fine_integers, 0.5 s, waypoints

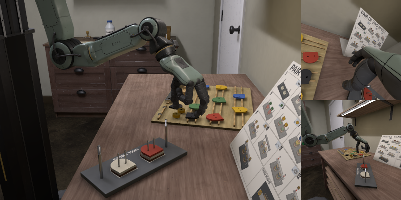R 607 -84 109, 0 -1 -100, 90 -44 0, 65, tips 19 14 149, 31 98 150, 9 98 150, -13 48 79. Base. Camera 737 -925 452, -27 90 -35, 96 28 -2
60678,-8426,10851,26651,16578,-90,6539,1937,1382,14877,3080,9840,15029,856,9822,14956,-1334,4821,7927,0,0,0

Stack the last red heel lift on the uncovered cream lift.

66257,1641,9835,20551,23717,-11,6549,1947,1392,14879,3077,9860,15030,859,9825,14957,-1335,4815,7931,0,0,2
